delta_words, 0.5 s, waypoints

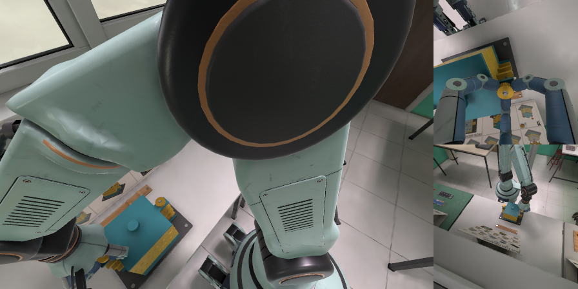R -263 490 65, 0 100 0, -100 0 -6, 23, tips 0 -20 131, 16 9 131, -17 10 131. Base. Camera 631, 0 77 64, 100 0 0

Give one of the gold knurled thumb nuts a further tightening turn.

R right 1 up 1 cw 20 close 16t500513493i483490487m519489486
